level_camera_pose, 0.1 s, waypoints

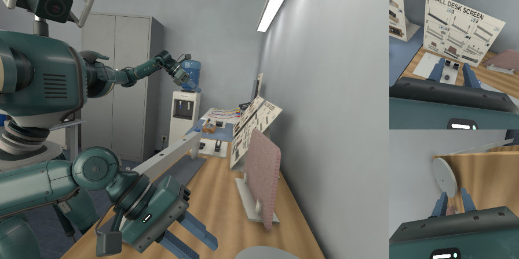R 41 267 307, 81 58 -3, -58 81 3, 33. L 22 48 1039, 82 57 -2, -2 -1 -100, 44. Base. Camera 337, 2 22 97, 99 -11 0
R510567327581558497442581503033 L505512510582557498498499400044 B500500500

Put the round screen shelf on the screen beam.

R521573326581558497442581502033 L506512510 B499500500
